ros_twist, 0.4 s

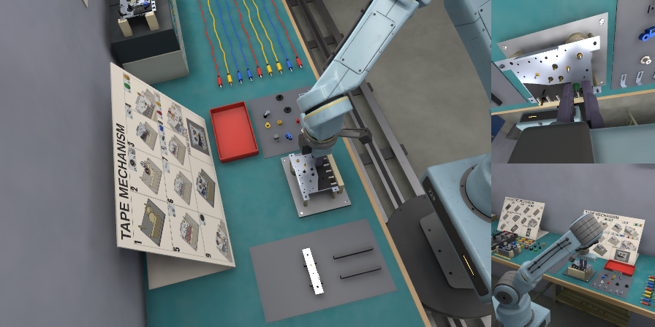R 458 -136 65, 1 0 -100, 2 -100 0, 13. Camera 622 276 791, 0 -52 -85, -97 19 -12

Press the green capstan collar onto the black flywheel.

twist: {linear: {x: 0.000, y: -0.002, z: 0.029}, angular: {x: 0.00, y: 0.00, z: 0.00}}
gripper: {position: 0.013}
